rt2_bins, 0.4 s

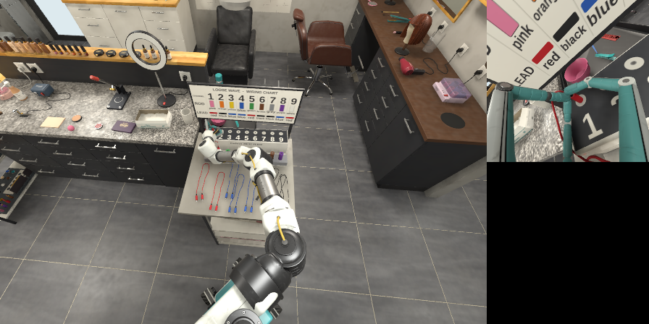R 856 -511 1021, 71 -57 -41, -47 5 -88, 3, tips 0 -2 165, 12 -8 163, -7 3 165. Base. Head -42 57. Camera 27 -53 2045, 40 -35 -85, -66 -75 0

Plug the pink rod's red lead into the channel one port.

0 123 132 129 128 128 128 211 128 115 131 134 139 132 120 133 131 128 128 128 128 128
